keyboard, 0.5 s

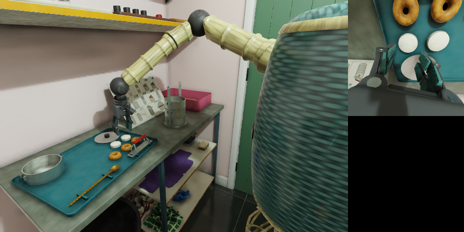R -281 408 865, -11 99 12, -74 0 -67, 59. Base. Camera 471, -1 37 93, 100 3 0

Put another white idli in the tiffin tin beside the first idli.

> d1 f28 w1
